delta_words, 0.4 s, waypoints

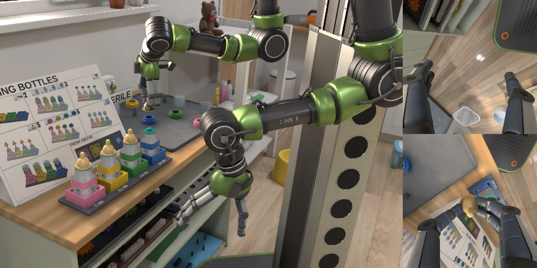R -144 417 1137, 0 100 1, 52 1 -86, 21, tips 0 -21 145, 12 18 146, -12 18 146. L 50 544 711, -30 95 -5, 94 30 16, 126, tips 0 75 145, 12 -74 147, -12 -74 147. Base. Camera 592, 2 41 91, 100 -5 0

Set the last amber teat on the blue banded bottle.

R right 10 down 8 near 56 tipnear 1 close 15t500509498i500492498m500492497 L right 0 B500500500
